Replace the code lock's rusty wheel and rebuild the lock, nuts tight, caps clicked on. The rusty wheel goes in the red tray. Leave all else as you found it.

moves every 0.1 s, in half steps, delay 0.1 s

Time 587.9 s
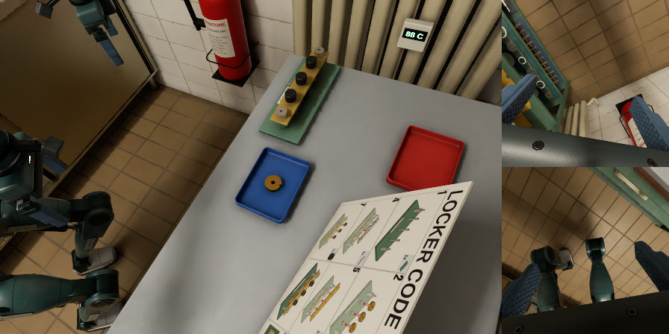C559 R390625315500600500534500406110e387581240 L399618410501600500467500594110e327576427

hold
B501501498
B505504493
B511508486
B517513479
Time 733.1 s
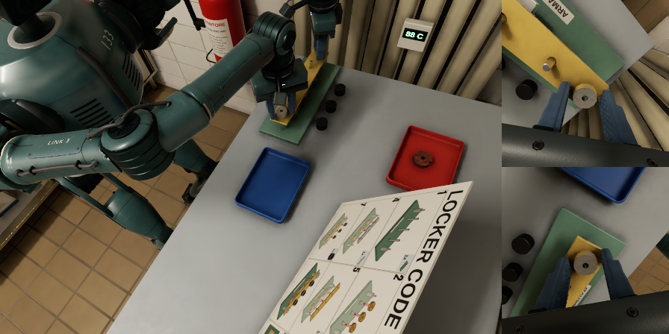C559 R496647371500600500406500465036e445591316 L524646419500600500486500599036e476598477

R500500500500392500500 L500502500502390501500
R500500500500392500500 L500500500502390501500
R500500500499390502500 L500500500500390500500
R500500500498392499500 L500500500500390500500e497492501
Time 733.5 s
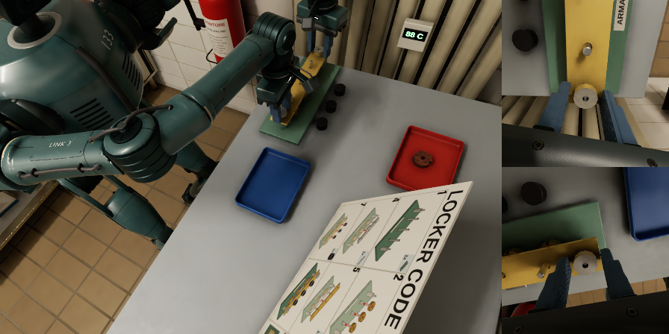C559 R496647371500600500471500404036e445593316 L524646419500600500412500548036e476598477

R500500500500392500500 L500500500502390501500
R500500500500390500500 L500498500502390501500
R500502500500398500500 L500500500500396500500
R499502502500436500500 L500500500500434500500
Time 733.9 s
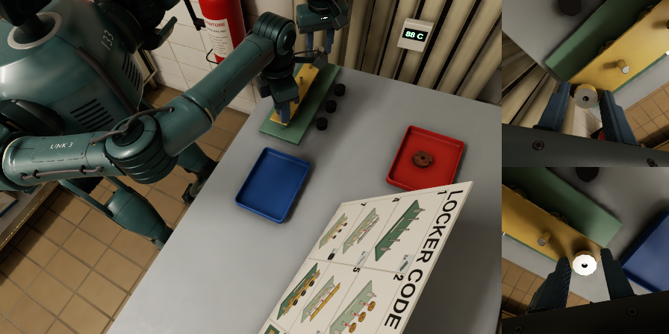C559 R496648372500600500548500412036e445594316 L524646419500600500405500470036e476598477

R500500500500476500500 L500500500
L500500500500496500500
hold
hold
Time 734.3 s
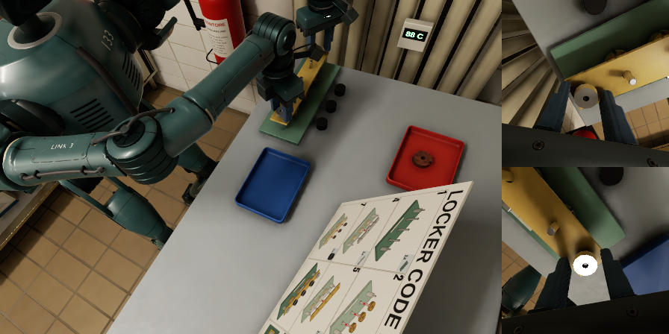C559 R496648372500600500557500418036e445594316 L524646419500600500409500460036e476598477

R500500500500502500464 L500500500500502500464
hold
hold
hold
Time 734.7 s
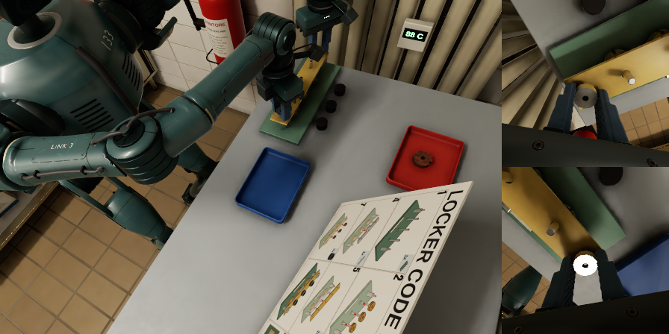C559 R496648372500600500557500418025e445594316 L524646419500600500408500460024e476598477

R500500500500506500500 L500500500500506500500
R500500500500542500500 L500500500500544500500
R500500500500582500500 L500500500500582500500
R500500500500600500500 L500500500500600500500
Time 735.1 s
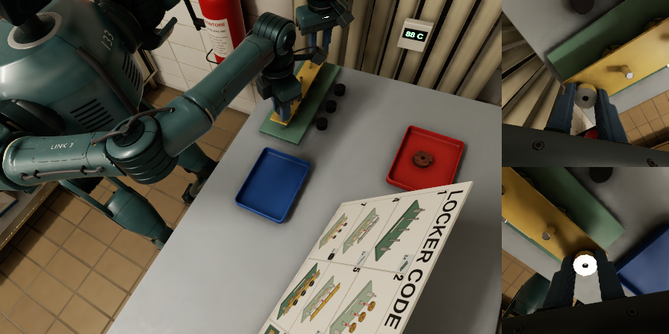C559 R496648372500600500529500404025e445594316 L524646419500600500400500491023e476598477

R500500500500604500500 L500500500498604499500e501494498
R500500500500604500500 L500500500498606499500
R500500500500604500500 L500500500498606499500
R500500500500604500500 L500500500498606499500
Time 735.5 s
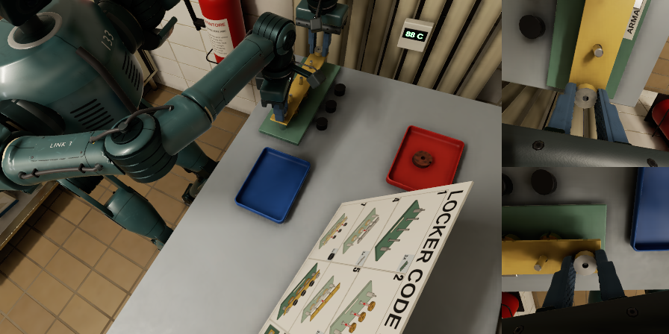C559 R496648372500600500462500407025e445593316 L524646419500600500417500556023e476597477

R500500500500604500500 L500500500498606499500
R500500500500604500500 L500500500498604499500
R500500500500604500500 L500500500497606501500e497498503
R500500500500604500500 L500500500497604501500
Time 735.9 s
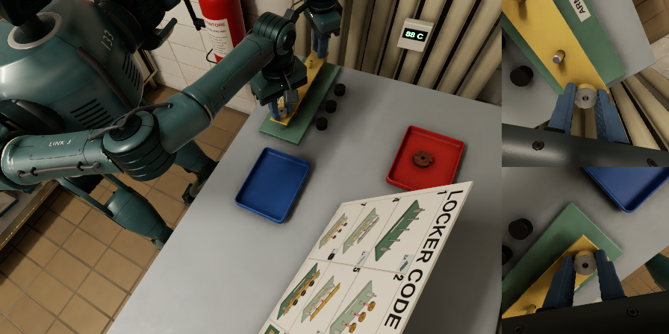C559 R496648372500600500408500461025e445592317 L524646419500600501481499598023e476598477

R500500500500604500500e497486501 L499500502498604499500
R500500500500604500500 L499500502498604499500
R500500500500604500500 L499500502497606501500
R500500500500604500500 L499500502497606501500
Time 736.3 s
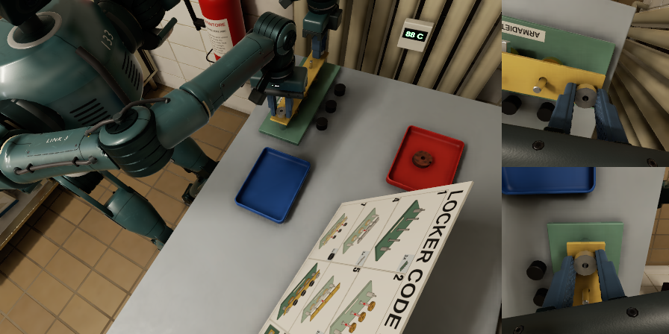C559 R496648372500600500407500537025e445590317 L524646419500600501556499583023e476598477

R500500500500604500500 L499500502497604501500e497494501
R500500500500604500500 L499500502497604501500
R500500500500604500500 L499500502499604502500
R500500500501604498500 L499500502499606502500
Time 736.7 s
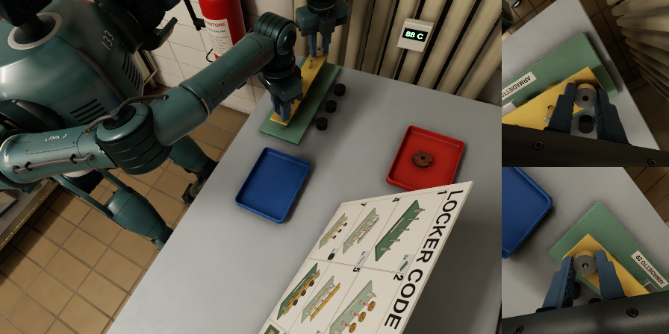C559 R496648372500600500469500595025e444588317 L524646419500600500600500509023e476598477

R500500500501602498500 L499500502497604501500
R500498500500602500500 L501500503497604501500
R500498500500604500500 L501500503500604500500
R500498500500604500500 L501500503500604500500e500498500
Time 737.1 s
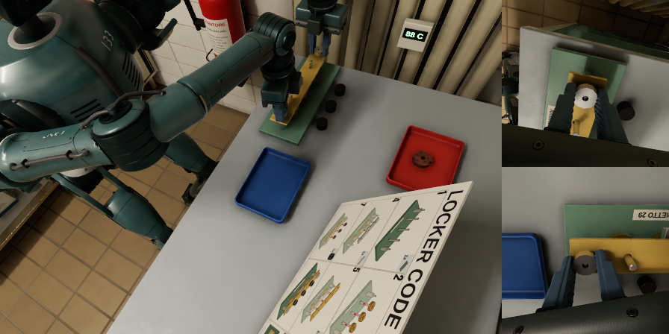C559 R496648372500600500544500590025e444586318 L524646419500600500577500436023e476599477

R500498500500604500500 L501500503500606500500
R500498500500604500500 L501500503498606499500
R500498500500604500500 L501500503498604499500e497494501
R500498500500604500500 L502500501498604499500
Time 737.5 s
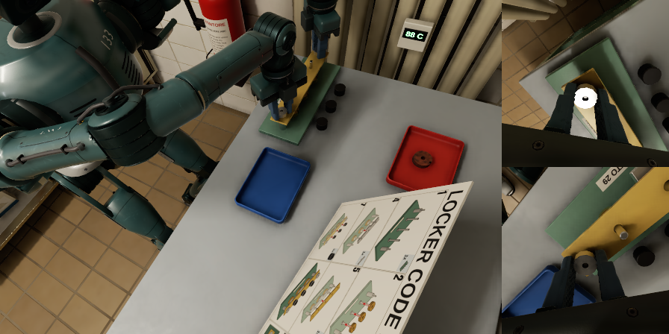C559 R496648371500600500591500542025e444584318 L524646419500600500518500402023e476599477

R500498500500604500500 L502500501498604499500
R502498501500604500500 L502500501498604499500
R502498501500596500500 L502500501497598501500
R502498501501560498500 L502500501497562501500
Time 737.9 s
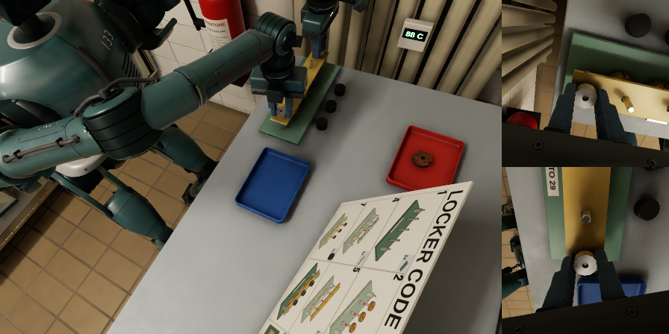C559 R496648371500600500594500467025e443582320 L524646419500600501444501417023e476599477

R500498500501522498500
hold
L502500501498500499500
hold
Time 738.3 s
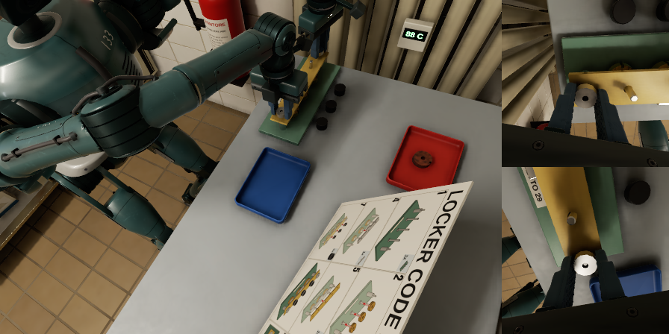C559 R496648371500600500587500450025e443581320 L524646419500600501430501429023e476599477

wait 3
R502496501
R502496501500500500500
hold
hold
R500496500500488500511 L502500501498486499513
R500496500500470500500 L502500501498468499500
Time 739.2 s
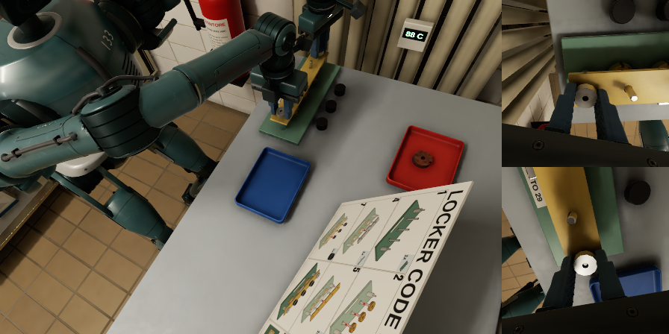C559 R496648371500600500588500453026e443581320 L524646419500600501432501427028e476599477

R500498500500436500500 L500500500500436500500
R500502500500406500500 L498500499500406500500e501494498
R500502500500394500500 L501500498500392500500
R500500500500392500500 L500500500500390500500
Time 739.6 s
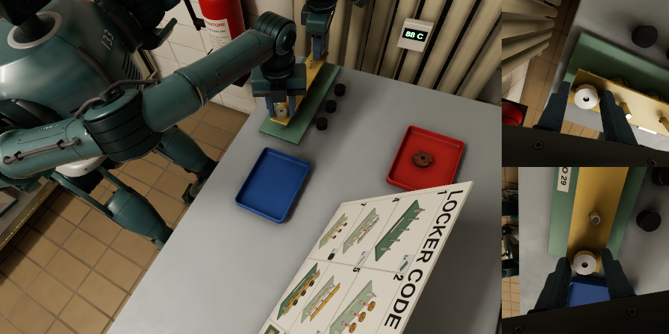C559 R496648372500600500599500513036e443583319 L524646419500600500487500401036e476598477

R500500500498392499500 L500502500502390501500
R500500500500392500500 L500500500502390501500
R500500500500390500500 L500500500500390500500e501496498
R500500500500390500500 L500500500500388500500
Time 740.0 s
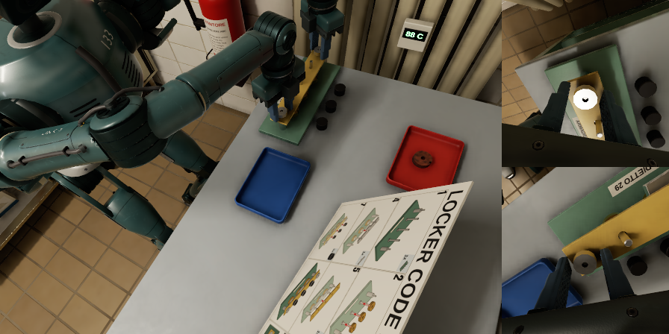C559 R497647372500600500567500575036e444585318 L524647419500600500556500417036e476599477

R498502499500390500500 L500498500502390501500
R500500500500390500500 L498500499502390501500
R500500500500392500500 L500500500500390500500
R500500500500392500500 L500500500500390500500e497492501
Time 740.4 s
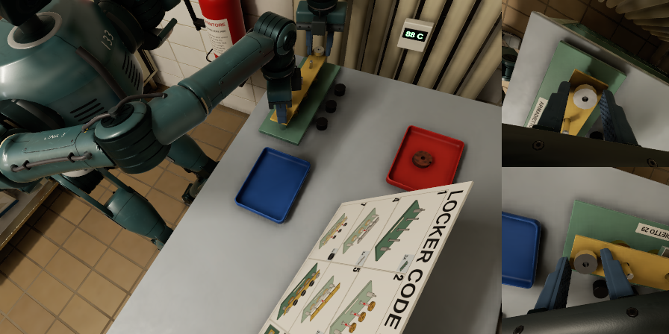C559 R496648372500600500481500598036e444588317 L524646419500600500600500496036e476599477

R500500500500392500500 L500500500502390501500
R500500500500390500500 L500498500502388501500
R500500500500390500500 L500500500500390500500
R500500500500390500500 L500502500500390500500
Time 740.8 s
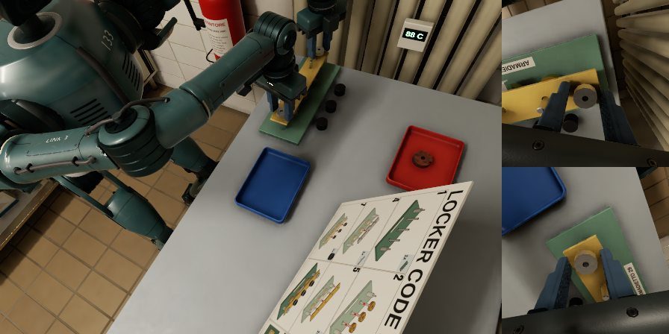C559 R496647372500600500421500561036e444590317 L524646419500600500578500563036e476598477

R500500500500392500500 L500500500502390501500
R500500500500390500500 L500500500502390501500
R500500500500390500500 L500500500500390500500e501494498
R500502500500390500500 L500500500500388500500
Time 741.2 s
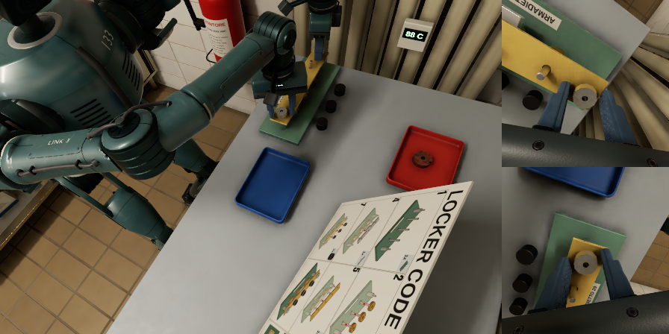C559 R497647371500600500401500484036e445591317 L524647419500600500507500600036e476599477

R500500500500390500500 L500500500500388500500
R500500500500392500500 L500500500502390501500
R500500500500392500500 L500500500502390501500
R500500500500392500500 L500500500500392500500e497492501
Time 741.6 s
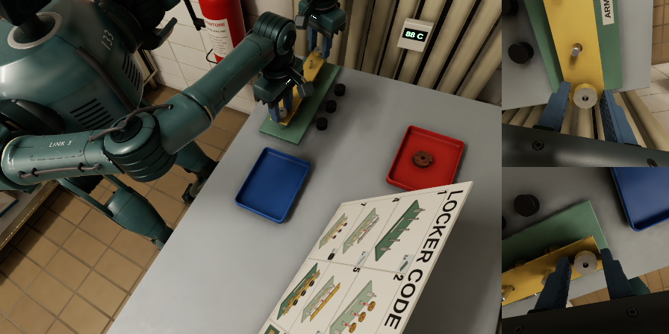C559 R496648372500600500444500417036e445593316 L524646419500600500431500572036e476598477

R500500500500392500500 L499500502500390500500
R500500500500390500500 L500498500502390501500
R500500500500390500500 L500500500502390501500
R500500500500400500500 L500500500500398500500
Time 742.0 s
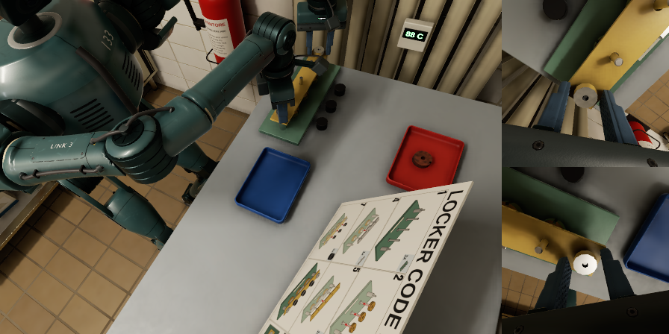C559 R496647372500600500523500403036e445594316 L524646419500600500400500498036e476598477

R500500500498438499500 L500500500500436500500
R500500500498476499500 L500500500500476500500
hold
hold
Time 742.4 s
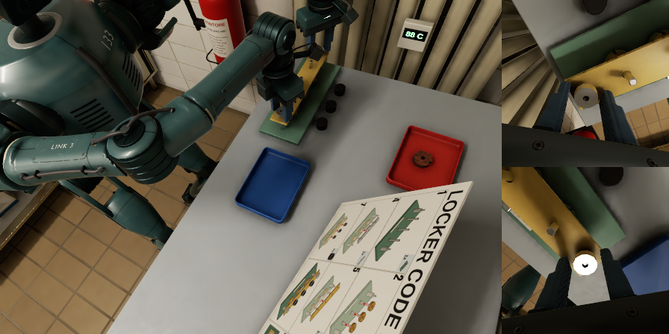C559 R496648372500600500558500418036e445595316 L524646419500600500409500460036e476598477

hold
hold
hold
R500502500
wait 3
R500500500500500500464 L500500500500500500464
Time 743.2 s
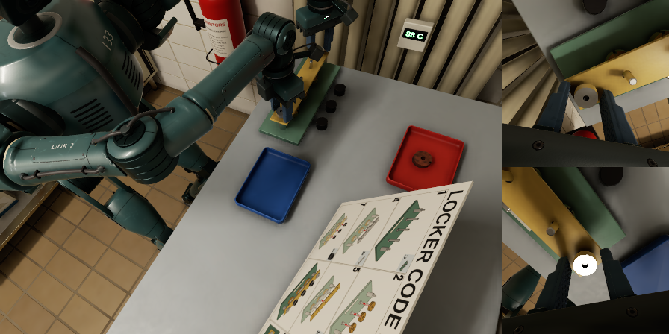C559 R496648372500600500558500418036e445595316 L524646420500600500408500460036e476598478

hold
hold
hold
hold
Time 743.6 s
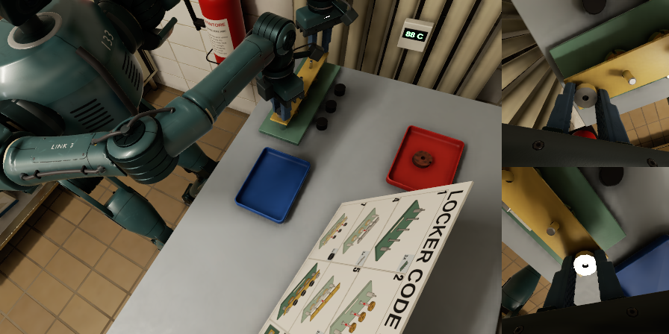C559 R496648372500600500558500418023e445595316 L524646419500600500408500460025e476598478

hold
R500500500500524500500 L500500500500524500500
R500500500500566500500 L500500500500566500500
R500500500500594500500 L500502500500594500500e500498500
R500500500500602500500 L500500500498604499500
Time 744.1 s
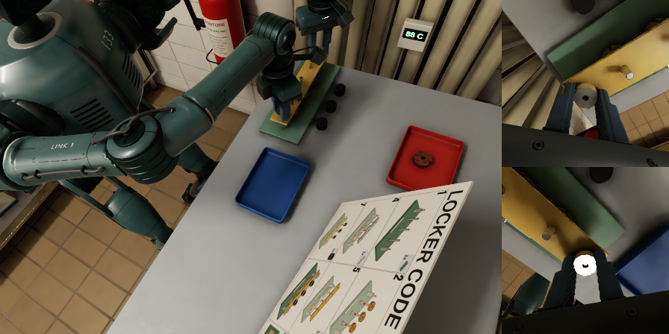C559 R496648372500600500538500408023e445594316 L524646419500600500402500481025e476598477

R500500500500602500500 L500500500498604499500
R500500500500604500500 L500500500498606499500
R500500500500604500500 L500502500498604499500e497494501
R500500500500604500500 L500502500498604499500
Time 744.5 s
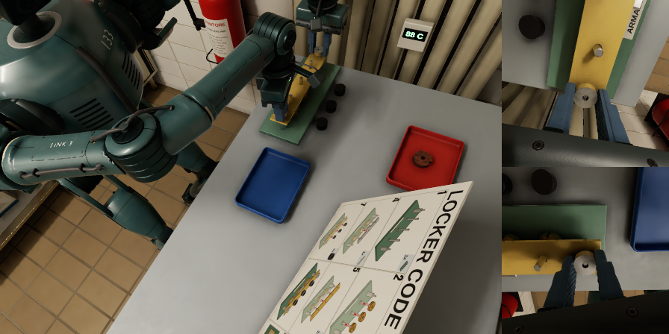C559 R496648372500600500463500407023e445593317 L524646419500600500417500556025e476598477

R500500500500604500500e496486499 L500500500498606499500
R500500500501604498500 L500500500498604499500
R500500500501604498500 L500500500498604499500
R500500500500604500500 L500500500497604501500
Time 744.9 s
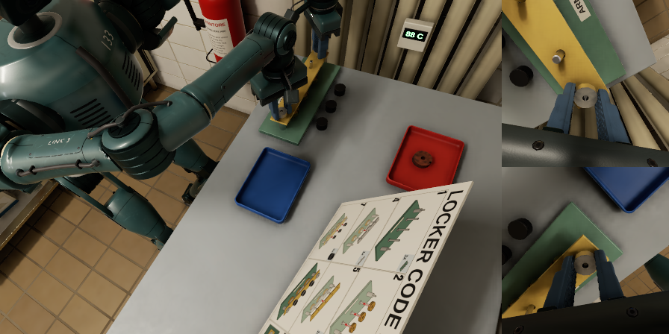C559 R496648372500600500408500460023e445591317 L524646419500600501481499598025e476598477

R500500500500602500500 L499500502497604501500
R500500500501602498500 L499500502497606501500
R500500500501604498500 L499500502497604501500e497498503
R500500500500606500500 L499500502497606501500
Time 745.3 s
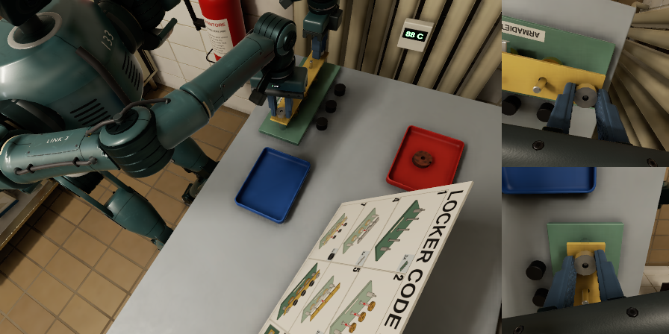C559 R496648372500600500406500535023e445590317 L524646419500600501556499583025e477599477

R500500500500604500500 L499500502497606501500
R500500500500604500500 L499500502497606501500
R500500500500604500500 L499500502497604501500
R500500500500604500500 L499500502497604501500e497494501
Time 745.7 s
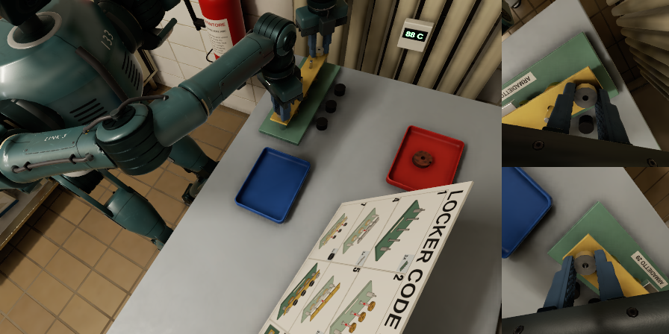C559 R496648372500600500459500591023e444588317 L524647419500600500598499518025e476599477

R502500501500604500500 L501500503500604500500
R502500501500604500500 L501500503500604500500
R502500501500604500500 L501500503500606500500
R500500500500604500500 L501500503500606500500
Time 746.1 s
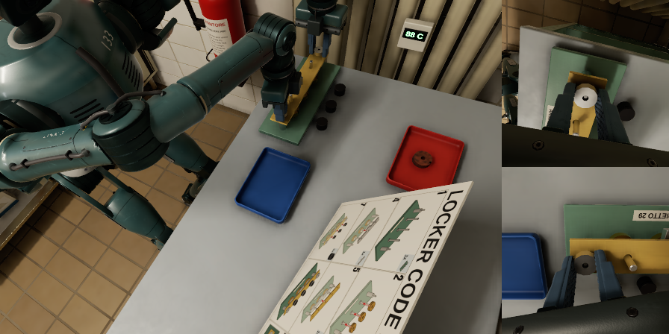C559 R496648372500600500534500594023e444587318 L524647419500600500583500444025e476598477

R500500500500604500500 L501500503498604499500
R500500500500606500500 L501500503498606499500e497496503
R502500501500604500500 L501500503498606499500
R502500501500604500500 L502500501498606499500
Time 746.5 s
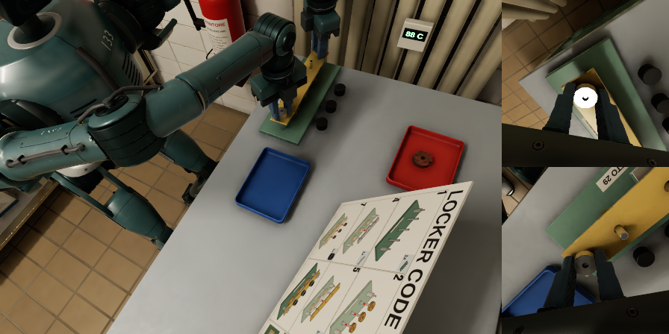C559 R496648372500600500591500543023e443584318 L524647419500600500519500402025e476599477

R502500501500604500500 L502500501497604501500
R502500501500604500500 L502500501497604501500
R502498501500580500500 L502500501498580499500
R502498501500540500500 L502500501498540499500
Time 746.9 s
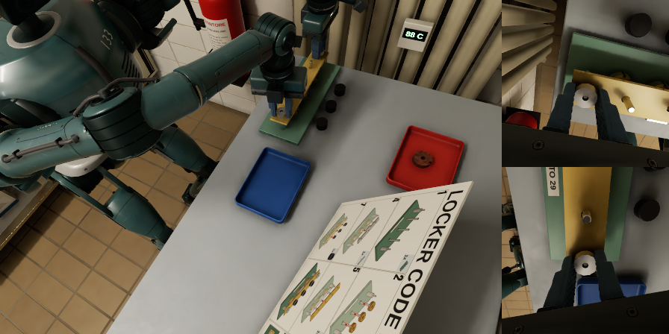C559 R496648371500600500594500467023e443582320 L524647419500600501444501417025e476599477

hold
hold
R502498501500488500513 L502500501497486501511
R500498500500472500500 L502500501498468499500
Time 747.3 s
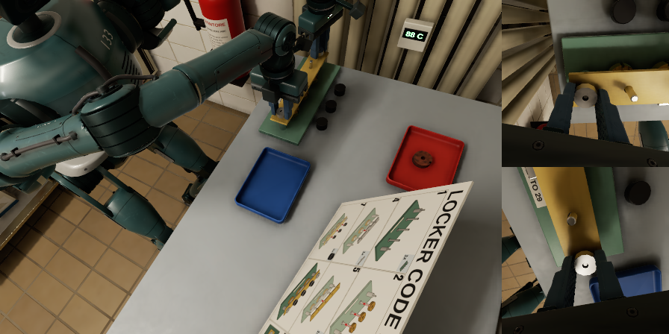C559 R496648371500600500587500451023e443581320 L524647419500600501431501428025e476599477

R500500500500444500500 L500502500500436500500e497494501
R500502500500418500500 L499500497500406500500
R500500500500406500500 L501498498500392500500
R500500500500406500500 L500500500500392500500
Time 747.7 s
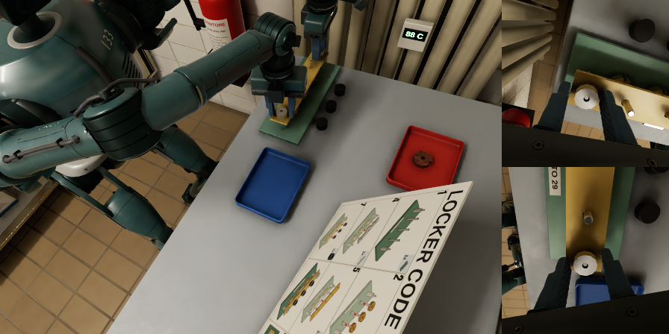C559 R496648372500600500599500488036e443582319 L524647419500600500468500405036e476599477

R500500500500404500500 L500500500502390501500
R500500500500404500500 L500500500502390501500e501494498
R500500500500404500500 L500500500500390500500
R500500500500404500500 L500500500500390500500
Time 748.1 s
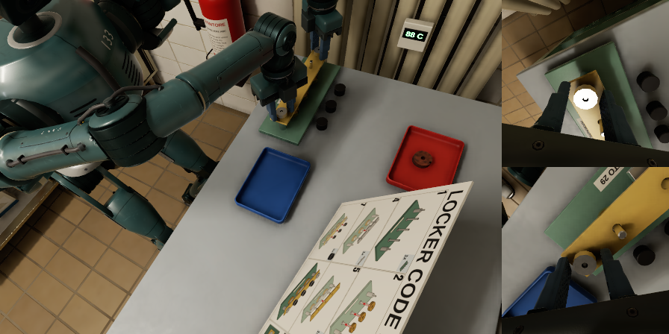C559 R497648372500600500583500556036e444585318 L524647419500600500548500412036e476599477

R500500500500404500500 L500502500502390501500
R500500500500404500500 L500500500502390501500
R500500500500406500500 L500500500500392500500e501494498
R500500500500404500500 L500500500500390500500
